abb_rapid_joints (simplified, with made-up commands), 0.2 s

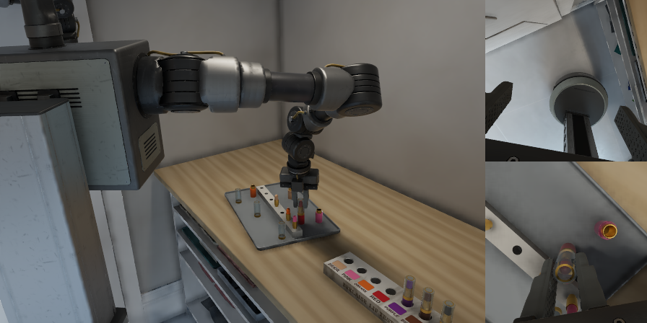R joints 70 74 -103 109 -53 -22 130, 401 -494 77, 18 -4 -98, -19 -98 1, 21. L joints 130 22 -129 85 -71 39 147, 575 261 435, 0 0 -100, 0 -100 0, 110. Torso joints 878. Camera -712 -467 675, 92 12 -38, 11 -99 -5
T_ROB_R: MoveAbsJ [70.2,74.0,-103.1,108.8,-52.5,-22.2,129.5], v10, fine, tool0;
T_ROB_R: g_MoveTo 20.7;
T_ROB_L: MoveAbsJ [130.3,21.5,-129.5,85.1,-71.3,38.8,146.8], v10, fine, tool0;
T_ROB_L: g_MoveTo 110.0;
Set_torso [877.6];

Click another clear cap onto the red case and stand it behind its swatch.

T_ROB_R: MoveAbsJ [70.9,74.6,-102.6,109.3,-53.9,-21.1,129.7], v20, fine, tool0;
T_ROB_R: g_MoveTo 0.4;
T_ROB_L: MoveAbsJ [130.5,21.3,-129.5,84.8,-71.5,39.1,146.7], v20, fine, tool0;
Set_torso [876.3];
